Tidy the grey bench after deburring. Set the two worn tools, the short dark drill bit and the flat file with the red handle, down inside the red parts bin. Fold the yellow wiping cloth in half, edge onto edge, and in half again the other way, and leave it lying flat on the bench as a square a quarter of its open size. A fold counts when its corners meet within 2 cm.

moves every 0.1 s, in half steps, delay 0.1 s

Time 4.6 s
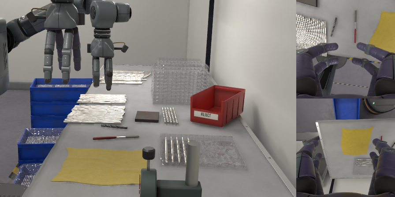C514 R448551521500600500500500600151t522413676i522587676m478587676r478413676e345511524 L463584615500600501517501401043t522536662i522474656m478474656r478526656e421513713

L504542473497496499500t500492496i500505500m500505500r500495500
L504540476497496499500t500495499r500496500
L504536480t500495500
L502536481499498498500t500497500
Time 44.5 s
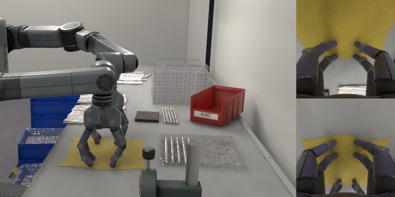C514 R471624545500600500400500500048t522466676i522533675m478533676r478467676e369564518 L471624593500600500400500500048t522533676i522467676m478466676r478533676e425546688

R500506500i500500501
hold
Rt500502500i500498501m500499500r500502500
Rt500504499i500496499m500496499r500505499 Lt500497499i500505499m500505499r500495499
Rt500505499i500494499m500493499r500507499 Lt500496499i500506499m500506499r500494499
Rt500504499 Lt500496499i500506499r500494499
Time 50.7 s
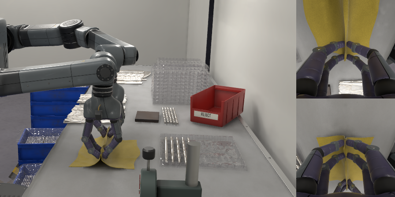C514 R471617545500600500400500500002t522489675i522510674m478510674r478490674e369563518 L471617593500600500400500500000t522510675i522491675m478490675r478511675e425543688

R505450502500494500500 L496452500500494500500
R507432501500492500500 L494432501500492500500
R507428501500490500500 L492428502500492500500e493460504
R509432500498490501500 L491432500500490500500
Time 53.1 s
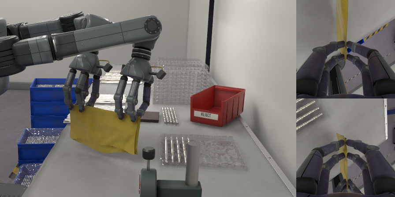C514 R491590552485594469458466416002t522489675i522510674m478510674r478490674e402545537 L448590572485594470458466416000t522510675i522491675m478490675r478511675e425535692

R505502520490470503500e503480505 L488502472488468504500
R504504525488472504500 L489504479488470504500
R502508530488472504500 L491508487488474504500
R502514539487474502500 L496514497487476502500
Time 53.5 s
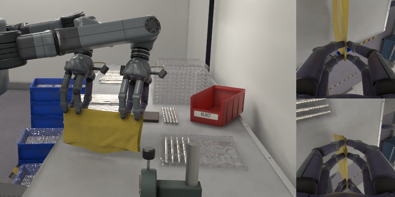C514 R493591556490591459480458412002t522489675i522510674m478510674r478490674e403541539 L446591566490591459480458412000t522510675i522491675m478490675r478511675e425535695

R500520545487478502500 L496520506485476501500
R499526552487480502500 L496526520485480501500
R500530554487484500500e521488523 L497530530487486502500
R499534556488488499500e522486527 L498532537487488502500
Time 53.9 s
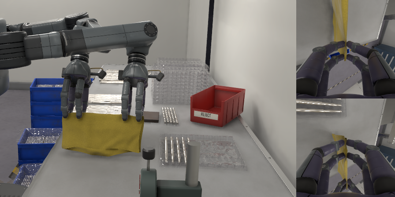C514 R493596566497586449495449414002t522489675i522510674m478510674r478490674e406541541 L445596568497586449495449414000t522510675i522491675m478490675r478511675e428536705

R498534555491492500500e526496529 L500534540489492501500
R499536552492494502500e524498530 L499538543491496500500
R501538551494496501500e527492536 L500540545494498501500
R500538549493500499500e528500537 L499538547494498501500
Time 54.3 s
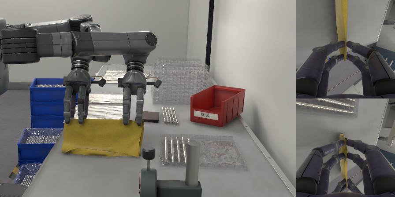C514 R493604578500582442500442418002t522489674i522510674m478510674r478490674e411539548 L445604577500582442500442418000t522510675i522491675m478490675r478511675e429539718

R499536547e527508536 L499538547494500501500
R499538547496500500500 L499538547494500501500
R499538547496500500500 L501538547496500500500
R499538547496498500500e522498540 L499536547496502500500
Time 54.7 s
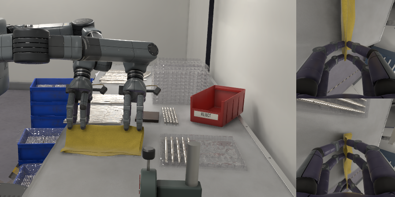C514 R493612589500579438500438421002t522489674i522510674m478510674r478490674e417540556 L445612588500579438500438421000t522510675i522491675m478490675r478511675e429544731

R500534545496498500500e522494543 L498534546
R501528542497500499500 L499530543498500501500
R498524537 L501524538
R499516525500500500500 L499516525
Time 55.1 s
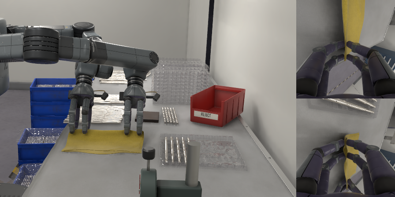C514 R493619598500577436500436423002t522489674i522510674m478510674r478490674e422541565 L445619598500577436500436423000t522510675i522491675m478490675r478511675e427549741

L498508510500500500500
hold
hold
hold
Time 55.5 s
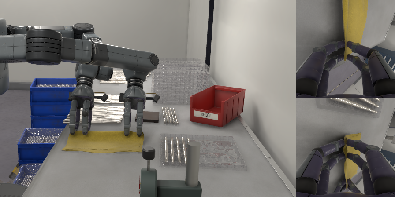C514 R493621601500577436500436423002t522489674i522510674m478510674r478490674e423542568 L445621600500577436500436423000t522510675i522491675m478490675r478511675e426551745

hold
R499498503 L502496504
R499496507t500503500i500496499m500496499r500504499 L501494506t500499499i500501499m500502499r500497499
R500494509t500501500i500498500m500498500r500502500 L499494507t500502500i500497500m500498500r500501500
R500494509t500496501i500504501m500504501r500496501 L500496509t500506501i500493501m500494501r500506501
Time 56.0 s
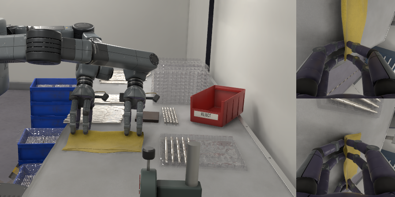C514 R493620602500577436500436423001t522490675i522510674m478510675r478490674e424542569 L445620601500577436500436423000t522510675i522491674m478490675r478511675e426550746

R500494509t500493501i500507501m500508501r500492501 L501494511t500507501i500491502m500493501r500508501
R501494511m500507501r500493501 L499492512m500494501
R500490513t500494500i500507501m500508501r500492501 L499492512t500505500i500494500m500494500r500505500
R500488513m500504500r500495500e502482513 L499488512t500504500i500496500m500496500r500504500
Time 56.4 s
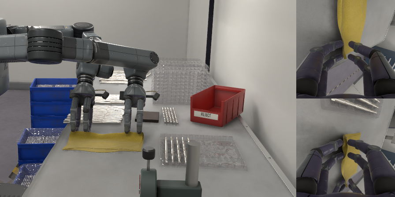C514 R493619603500577436500436423013t522483676i522516675m478516676r478484675e424542570 L445619603500577436500436423015t522517676i522483676m478483676r478517676e425550747

R500480513504500498500t500495500i500506500m500506500r500494500 L499480512503500501500t500505500i500495500m500495500r500505500
R499472512509500500500 L499472512509500500500t500504500i500496500m500496500r500504500
R500462504514500502500t500495500i500506500m500506500r500495500 L498464505515500499500t500505500i500495500m500495500r500505500e503452479
R499458494520502499500t500496500 L499458498520502499500t500504500i500496500m500496500r500504500
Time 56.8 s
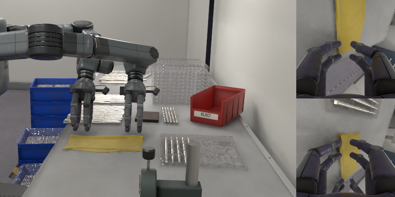C514 R493615607501579438500438421025t522478676i522522676m478522676r478478676e424538570 L445615606500579438500438421026t522523676i522477676m478478676r478523676e425547749

R495464478519514497500t500491500i500509500m500509500r500491500 L504464498519512497500t500508500i500492500m500492500r500508500
R494476465516524496500t500493500m500507500r500493500 L510474502518524495500r500507500
R495482460515528495500 L512480505515530495500
R495482458515530495500 L508480503515530495500
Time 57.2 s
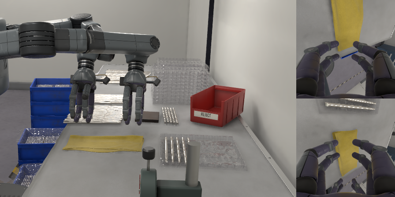C514 R492608603497586450491450414042t522469676i522530676m478530676r478470676e420536562 L446608606497587450491450414041t522531676i522470676m478470676r478530676e426539742

R492480457515530495500 L508482503515528495500
R492480457513530495500 L508482503515528495500
R493480459513530495500 L511482504515530495500
R493482459515528495500 L511482504515530495500
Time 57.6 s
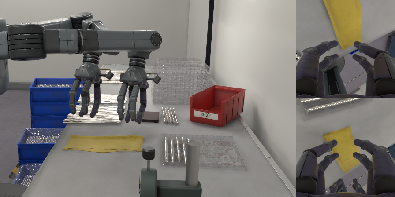C514 R490603593490592463466462414045t522468676i522532676m478532676r478468676e413537550 L448603608490593463467462414044t522532676i522468676m478468676r478532676e428537733

R490484458515528495500 L510484502515528495500
R488486459516530496500 L510486502515528495500
R486488462516530496500 L513488503515528495500
R484492463513530495500 L514492502514530493500
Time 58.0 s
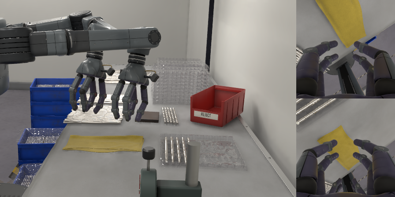C514 R488600585487596476449473419045t522468676i522532676m478532676r478468676e408539544 L450600609487596475449472419044t522532676i522468676m478468676r478532676e428535727

R484494468508530494500 L514494502512530492500
R482496473505530493500 L515494504507530492500
R481498476504532494500 L518496504504532494500
R480500479504532494500 L519498502504532494500e497492481
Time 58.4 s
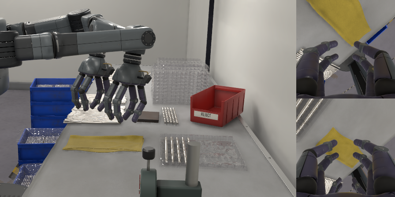C514 R485599578488598486430482431045t522468676i522532676m478532676r478468676e400540536 L453599609487598487430482431044t522532676i522468676m478468676r478532676e428533719

R480502479504532494500 L521502501503532492500
R478502478504532494500 L522504500503532492500
R476502479504532494500 L522506500504532491500
R476504479504532494500 L523506502504530491500
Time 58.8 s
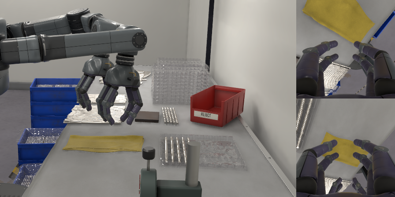C514 R480599573490599492414488451045t522468676i522532676m478532676r478468676e393542530 L458599610490599492414487451044t522532676i522468676m478468676r478532676e428532715

R476506479504532494500 L523506502503530492500
R474506480504530494500 L521506503504532494500
R475506481504530494500 L521506501504532494500
R474506480504532494500 L522506500503532492500
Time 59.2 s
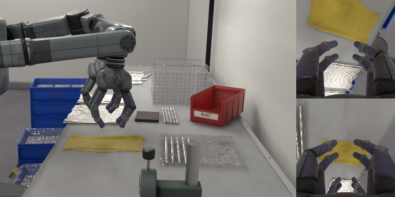C514 R474601568495600497403495476045t522468676i522532676m478532676r478468676e382545523 L464601611494600497403494476044t522532676i522468676m478468676r478532676e428533710

R474506480504532494500 L523506502503532492500
R477506480504530494500 L521504503503528492500
R486504489503518496500 L512502501502518495500
hold
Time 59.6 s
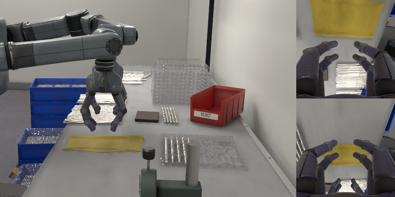C514 R470602564500600500400500497045t522468676i522532676m478532676r478468676e374547519 L469602611499600500400499497044t522532676i522468676m478468676r478532676e428533709

L501500502
R500498500498500501500
hold
R501504502 L499504498
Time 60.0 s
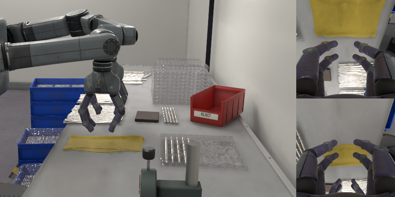C514 R469602564500600500400500500045t522468676i522532676m478532676r478468676e374547519 L469602611500600500400500500044t522532676i522468676m478468676r478532676e428533709

R500528509e500500500 L500528496
R499552516e503502501 L501554493
R500562518 L501564493
R499564516 L499562494
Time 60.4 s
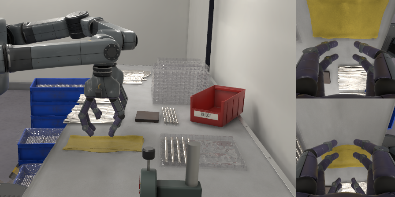C514 R469608565500600500400500500045t522468676i522532676m478532676r478468676e374547519 L469608610500600500400500500044t522532676i522468676m478468676r478532676e428536708

R499558512 L498558496
R499550507 L499552498
R499538503 L500538500
R500526500 L500524500
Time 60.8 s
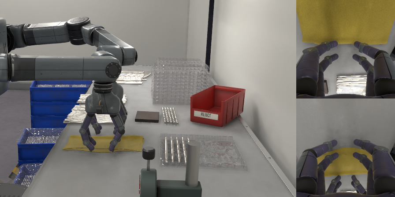C514 R469622568499600500400499500045t522468676i522532676m478532676r478468676e375550519 L469623609500600500400500500044t522532676i522468676m478468676r478532676e429543706

L498510501
Li500499501
R500506500
Rr500499501
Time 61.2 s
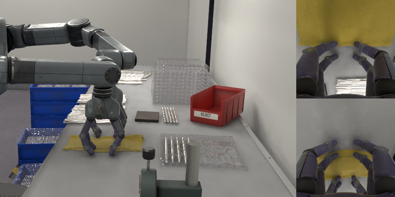C514 R469624568500600500400500500045t522468676i522532676m478532676r478468675e375550519 L469624609500600500400500500044t522532676i522468675m478468676r478532676e429543706

Rt500502500i500498500m500498501r500501501
Rt500503499i500495499m500496499r500504499 Lt500497500i500504499m500505499r500495499
Rt500502500i500498500m500498500r500501500 Li500506499m500506499r500493499
Rt500502499i500497499m500496499r500504499 Lt500496499m500506499
Rt500500501i500501501m500499501r500500501 Lt500496499i500505499m500504499r500496499
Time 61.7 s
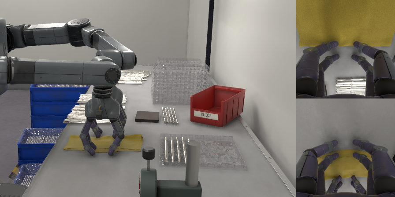C514 R469624568500600500400500500040t522470675i522529675m478531675r478470675e375551519 L469624609500600499400500500040t522530676i522471675m478473675r478527675e429543706

hold
Rt500501501i500499501m500497501r500502501 L501506502t500497500i500503500m500502500r500498500
Rt500503499i500495499m500496499r500504499 Li500503500r500498500
Rt500505499i500493499m500494499r500506499 Lt500497500m500502500
Ri500493498m500493498r500507498 Lt500496500i500503500m500502500r500498500
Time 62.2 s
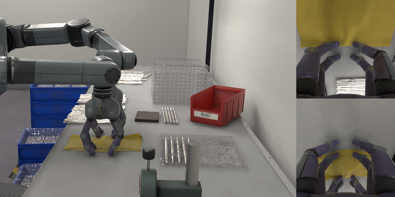C514 R469624568500600500400500500035t522473676i522527676m478530676r478471675e375551519 L469624609500600499400500500034t522528675i522475674m478476674r478524675e429543706

Rt500500501i500500501m500498501r500502501 Li500503500
Rt500501500i500498500m500498500r500501500 Lm500502500r500498500
Ri500501501m500498501r500501501 Lt500496500i500503500m500502500r500498500
Rt500503499i500497499m500498500r500502500 Lm500502500r500498500
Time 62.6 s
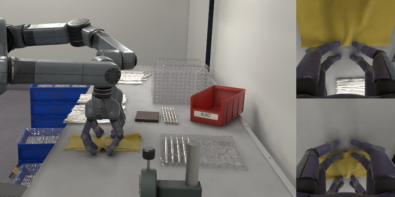C514 R469624568500600500400500500030t522475676i522524676m478527675r478475675e375551519 L469624609499600499400499500030t522526675i522477674m478478674r478522675e429543706

Rt500503499i500495498m500496499r500504499 Lt500496499i500503500m500502500r500498500
Rt500503500m500495499r500505499 Lt500495499m500502500r500498500
Rt500501501i500501501m500498501r500501501 Li500502500m500502500r500498500
Rm500498501r500501501 Li500502500
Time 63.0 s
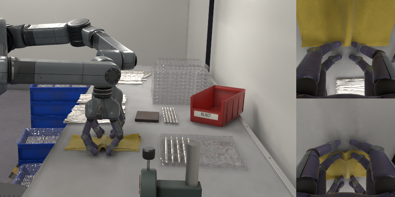C514 R469624568500600500400500500022t522478675i522519674m478525675r478477675e375551519 L469624609499600499400499500025t522524675i522479674m478480674r478520674e429543706

Rt500501500i500498501m500497500r500502500 Lt500497500i500503500m500502500r500498500
Rt500504499i500494499m500495499r500505499
Rt500502500i500499500m500497500r500502500 Lt500497500m500502500r500498500
Rt500501500i500499500m500498500r500502500 Li500503500
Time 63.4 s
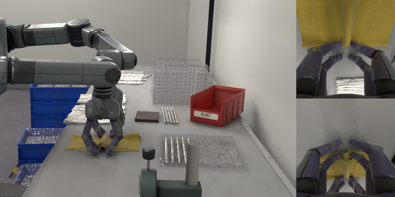C514 R469624568500600500400500500020t522480675i522519675m478523675r478479675e375551519 L469624609500600499400500500021t522521675i522481675m478482674r478518674e429543706

Rt500502499i500497499m500496499r500503499 Lt500497500m500502500r500498500
Rt500501501i500500501m500497501r500502501 Lt500496499i500503499
Rt500501501 Lr500498499
Rt500499501i500500501m500500501r500499501 Li500502499m500502499
Rt500504499i500494499m500495499r500505499 Lm500501500
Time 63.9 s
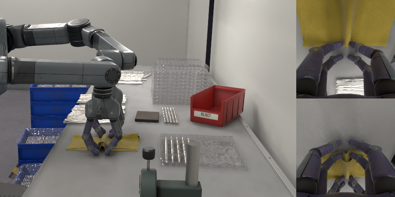C514 R469624568500600500400500500017t522482676i522518676m478520676r478481675e375551519 L469624609500600499400500500015t522519675i522484674m478485674r478515674e429543706

Rt500501500i500499500m500499500r500501500 Lm500501500r500499500
Rt500504499i500496499m500495499r500505499 Lt500498500i500501500
Rt500500501i500502501m500498501r500501501
Rt500502499i500497499m500497499r500502499
Rt500503499i500494499m500495499r500504499 Lt500498500i500501500m500501500
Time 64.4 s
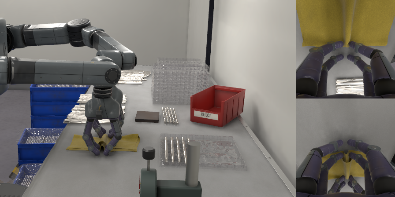C514 R469624568500600500400500500011t522485676i522515676m478518676r478484675e375551519 L469624609499600499400500500014t522518675i522485674m478486674r478514674e429543706

Rt500501500i500499500m500499500r500499500
Rt500502499i500497499m500496499r500503499 Lt500497500r500499500
Rt500502499i500498499m500496499r500504499 Li500501500
Rt500503499i500497499 Lm500501500
Rt500501500i500499500r500502500 Li500502500r500499500
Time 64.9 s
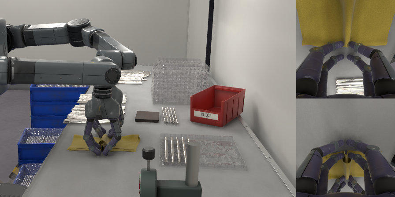C514 R469624568500600500400500500003t522488674i522510674m478515674r478487674e375551519 L469624609499600499400499500012t522517675i522486674m478487674r478513674e429543706

Rt500499502i500503502m500501502r500499502 Lt500497499m500501500
Rt500499502i500503502m500499502r500499502 Lm500501500r500499500
hold
Rt500502499i500495498m500497499r500502499 Lt500498500
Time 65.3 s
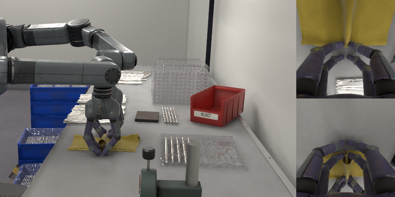C514 R469624568500600500400500500004t522488676i522511676m478513676r478489675e375551519 L469624609500600499400500500009t522515674i522487674m478488674r478512674e429543706

Rt500504498i500492497m500495498r500505498 Lr500499500
Ri500493498
Lt500498500i500501500m500501500
Rt500500502i500501502m500500502r500499502
Rt500502502i500498502m500498502r500501502 Li500502500r500499500
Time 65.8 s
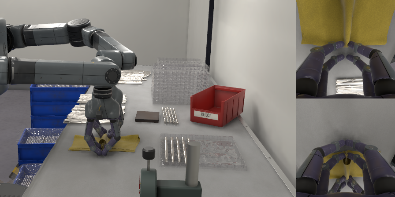C514 R469624568500600500400500500000t522490675i522507675m478511674r478491674e375551519 L469624609500600499400500500009t522515675i522487674m478488674r478511674e429543706

Rt500503501i500497501r500502501 Lt500498500m500501500
Rt500506500i500494500m500495501r500504501
Rt500507499m500494500r500505500 Lt500497500m500501500r500499500
Rt500507499m500498500r500506500 Li500502500
